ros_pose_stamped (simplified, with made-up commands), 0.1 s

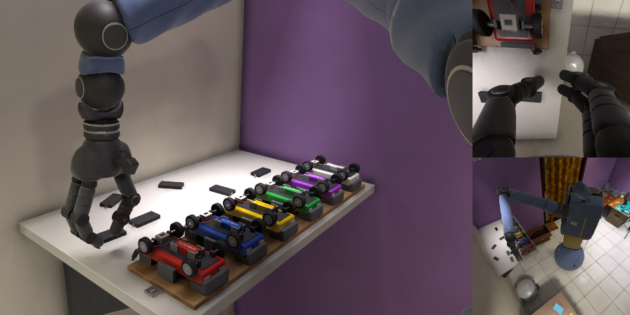R 572 -570 864, 3 4 -100, 65 76 5, 26, tips 0 -24 176, 15 24 177, -15 23 178. Base. Camera 356 109 1231, -3 -95 -31, -100 3 3
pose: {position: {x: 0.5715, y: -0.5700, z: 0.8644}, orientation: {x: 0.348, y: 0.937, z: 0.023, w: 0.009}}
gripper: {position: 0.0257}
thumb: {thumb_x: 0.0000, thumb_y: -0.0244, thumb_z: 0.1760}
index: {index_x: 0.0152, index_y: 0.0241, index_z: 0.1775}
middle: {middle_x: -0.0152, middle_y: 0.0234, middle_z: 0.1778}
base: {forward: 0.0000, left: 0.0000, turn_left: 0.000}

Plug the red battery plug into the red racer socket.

pose: {position: {x: 0.5567, y: -0.5720, z: 0.8620}, orientation: {x: 0.347, y: 0.936, z: 0.050, w: 0.023}}
gripper: {position: 0.0155}
thumb: {thumb_x: 0.0000, thumb_y: -0.0154, thumb_z: 0.1730}
index: {index_x: 0.0152, index_y: 0.0171, index_z: 0.1755}
middle: {middle_x: -0.0152, middle_y: 0.0164, middle_z: 0.1758}
base: {forward: 0.0000, left: 0.0000, turn_left: 0.001}
